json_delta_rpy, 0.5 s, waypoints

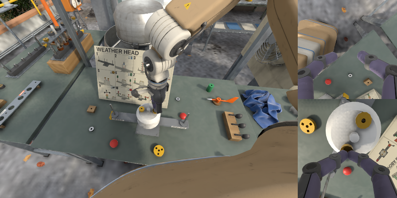R 321 -150 173, -1 0 -100, 99 -11 -1, 0, tips 0 -7 146, 0 7 146. L 317 414 265, 0 0 -100, 94 34 0, 33, tips 0 25 146, 0 -24 146. Base. Camera 84 -25 600, 55 -22 -81, -37 -93 0

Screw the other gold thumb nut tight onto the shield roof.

{"right": {"position": {"x": 0.4, "y": -0.9, "z": -8.1}, "rotation": {"roll": 0.0, "pitch": 0.0, "yaw": 2.6}, "thumb": {"thumb_x": 0.0, "thumb_y": 10.4, "thumb_z": -5.3}, "index": {"index_x": 0.0, "index_y": -15.2, "index_z": -7.4}}, "left": {"position": {"x": 0.2, "y": -0.3, "z": 0.0}, "rotation": {"roll": 0.1, "pitch": 0.0, "yaw": 0.0}}}
